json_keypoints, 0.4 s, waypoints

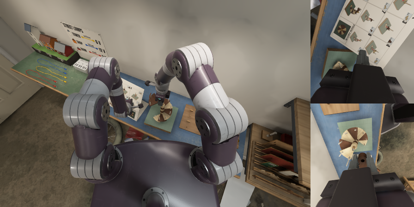R 426 -30 306, 0 -1 -100, -96 28 0, 26. L 453 170 224, 63 -4 -77, 77 -4 64, 0. Base. Camera 10 2 1004, 50 0 -87, 1 -100 0
{"right": {"points": [425.3, -29.9, 425.7, 448.0, -36.9, 305.8, 403.4, -24.1, 305.6]}, "left": {"points": [377.4, 174.8, 316.3, 461.2, 169.5, 230.0, 445.7, 170.2, 217.3]}, "base": [0.0, 0.0, 0.000]}

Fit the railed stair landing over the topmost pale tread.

{"right": {"points": [456.5, -47.5, 417.7, 466.6, -51.0, 297.8, 447.2, -45.3, 297.7]}, "left": {"points": [377.7, 174.5, 316.2, 461.5, 169.3, 229.8, 446.0, 170.1, 217.1]}, "base": [-0.4, 0.1, 0.000]}
